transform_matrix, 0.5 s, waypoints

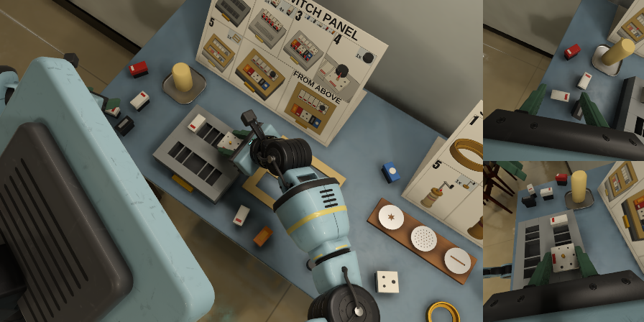R 557 10 83, 2 70 -71, 100 -4 0, 44. L 473 328 94, 54 10 -84, 19 -98 1, 65. Base. Camera 247 -248 1082, 27 20 -94, 58 -82 -1
right matrix: 0.027 0.999 0.023 0.557 0.710 -0.035 0.704 0.010 0.704 -0.003 -0.710 0.083; gripper: 0.044
left matrix: 0.821 0.193 0.538 0.473 0.164 -0.981 0.101 0.328 0.547 0.006 -0.837 0.094; gripper: 0.065
base: 0.000 0.000 0.000

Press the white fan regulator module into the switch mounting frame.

right matrix: 0.027 0.999 0.023 0.557 0.710 -0.035 0.704 0.010 0.704 -0.002 -0.710 0.073; gripper: 0.034
